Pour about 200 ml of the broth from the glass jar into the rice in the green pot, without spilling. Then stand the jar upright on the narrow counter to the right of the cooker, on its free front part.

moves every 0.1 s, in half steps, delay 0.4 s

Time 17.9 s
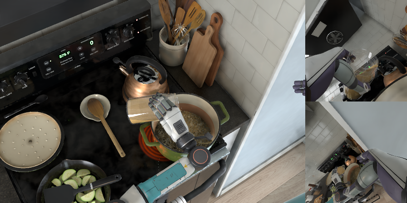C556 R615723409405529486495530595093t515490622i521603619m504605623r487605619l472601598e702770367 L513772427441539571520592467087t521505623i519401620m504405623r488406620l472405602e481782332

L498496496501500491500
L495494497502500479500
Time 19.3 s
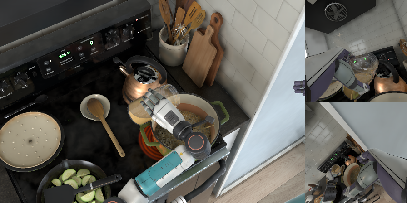C556 R615723409405529486495530595093t515490622i521603619m504605623r487605619l472601598e702770367 L511762427473564573569565468088t518505623i519401620m504405623r488405619l472405602e481779335

L504492498500498478500
L504494498501500484500e501500503
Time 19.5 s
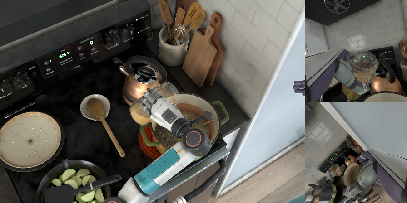C556 R615723409405529486495530595093t515490622i521603619m504605623r487605619l472601598e702770367 L511761427482566573577556468088t518505623i519401620m504405623r488405619l472405602e482780336

L502494497501500488500
L501492496500500493500t504452494
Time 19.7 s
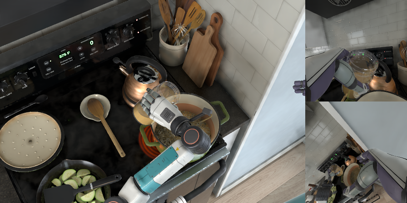C556 R615723409405529486495530595093t515490622i521603619m504605623r487605619l472601598e702770367 L512760427489568573582547469088t518505623i519401620m503405623r488405619l472405602e483781337

L502494497
hold
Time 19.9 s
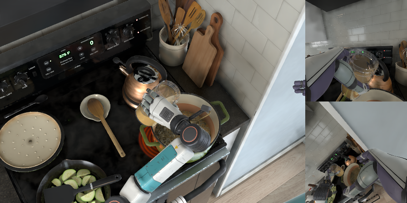C556 R615723409405529486495530595093t515490622i521603619m504605623r487605619l472601598e702770367 L512760427494568573586541469088t518505623i519400620m503405623r488405619l472405602e484782338

L501494498502500501500
L499494497
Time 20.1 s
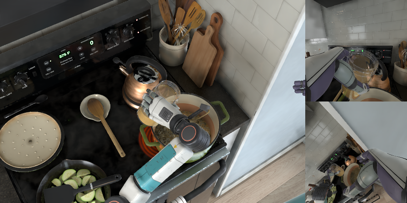C556 R615723409405529486495530595093t515490622i521603619m504605623r487605619l472601598e702770367 L512760427496568573587538469088t518505623i519400620m503404623r488405619l472405602e484782338

hold
L502496497500502500500
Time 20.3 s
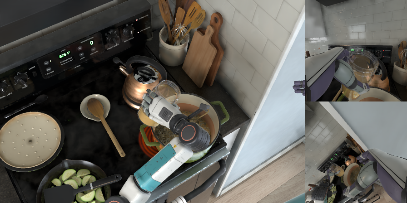C556 R615723409405529486495530595093t515490622i521603619m504605623r487605619l472601598e702770367 L513760427496568573587538469088t518505623i519400620m503405623r488405619l472405602e484782338

L510494499499504497500
L518492505502508494500t504452494i500521503
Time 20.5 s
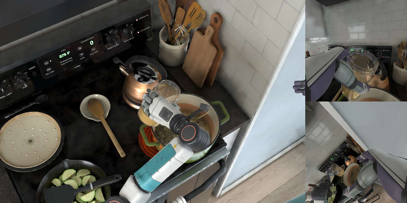C556 R615723409405529486495530595093t515490622i521603619m504605623r487605619l472601598e702770367 L512760427496568573587538469088t519505623i519400620m503405623r488405619l472405602e484782338

L531492511501516488500
L542492516500524486500
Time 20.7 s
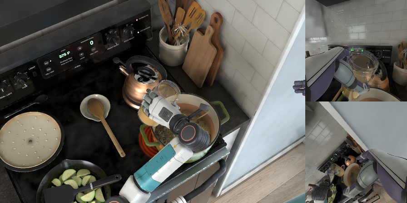C556 R615723409405529486495530595093t515490622i521603619m504605623r487605619l472601598e702770367 L513760427497568573587538468088t518505623i519400620m503405623r488405619l472405602e484782338

L550490519499528483500
L553492521498528482500
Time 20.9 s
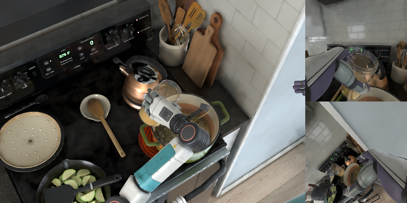C556 R615723409405529486495530595093t515490622i521603619m504605623r487605619l472601598e702770367 L515760428501568573587536466088t519505623i519400620m503405623r488405619l472405602e485783338

L555490522497530483500e515506520
L555492525497530483500e514504519
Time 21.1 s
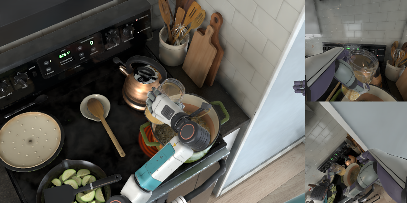C556 R615723409405529486495530595093t515490622i521603619m504605623r487605619l472601598e702770367 L519759430511568573586531458087t519505623i518400620m503405623r488405619l472405602e486784340

L557492523497530483500
L558494525496532485500
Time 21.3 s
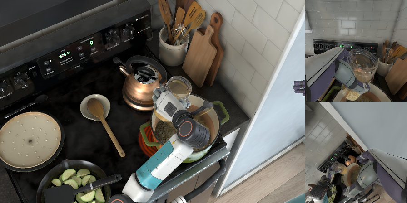C556 R615723409405529486495530595093t515490622i521603619m504605623r487605619l472601598e702770367 L526759432524567570583524449087t519505623i518400620m503405623r488405619l472405602e488785342

L560492526496532488500
L560492526495532489500
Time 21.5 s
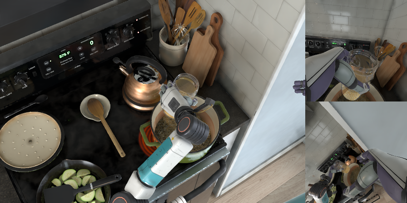C556 R615723409405529486495530595093t515490622i521603619m504605623r487605619l472601598e702770366 L532758435536566566577518439087t519505623i518400620m503405623r488405619l472405602e490786344

L560494526494532491500
L560496528496532492500t506453494m501514500
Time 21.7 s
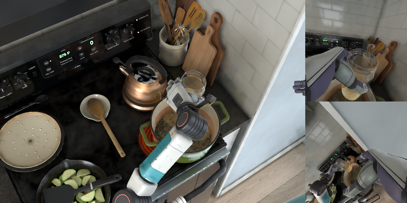C556 R615723409405529486495530595093t515490622i521603619m504605623r487605619l472601598e702770366 L539758438548565559570512430087t519504623i518400620m503404623r488405619l472405602e492787347

L563496528499534494500
L566498527499534497500
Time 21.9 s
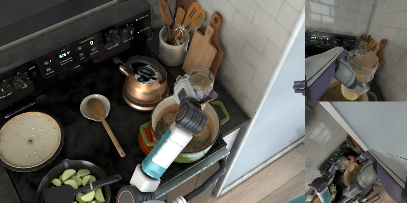C556 R615723409405529486495530595093t515490622i521603619m504605623r487605619l472601598e702770366 L547758441557564551561508422087t518504623i518400620m503404623r488405619l472405602e496787351

L565498529498532499500
L565500529500532500500
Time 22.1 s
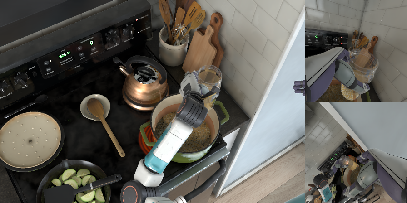C556 R615723409405529486495530595093t515490622i521603619m504605623r487605619l472601598e702770366 L554758444565563542551504414087t518504623i518400620m503404623r488405619l472405602e499787355

L565502529501534498500
L563506528500532500500
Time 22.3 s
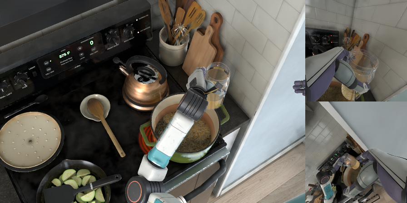C556 R615723409405529486495530595093t515490622i521603619m504605623r487605619l472601598e702770366 L561758448571563533539504408087t520504623i518400620m503404623r488405619l472405602e503786359

L557508523500530500500
L547510520501526498500
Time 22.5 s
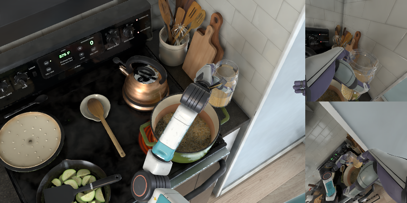C556 R615723409405529486495530595093t515490622i521603619m504605623r487605619l472601598e702770366 L569759451574563523528503404087t520504623i518400620m503404623r488405619l472405602e507785363

L530512513500518500500
L516510506500510500500
